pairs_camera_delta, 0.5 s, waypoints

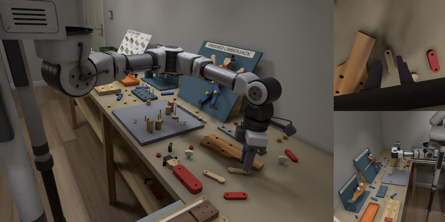R 233 152 639, -4 90 42, -15 41 -90, 29. Base. Camera 440, 5 -90 -43

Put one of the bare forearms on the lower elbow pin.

position x=-2 y=+25 z=+13 rotation rx=+0.0 ry=+0.0 rz=+0.1 | base forward=+0 left=+0 turn_left=+0.0
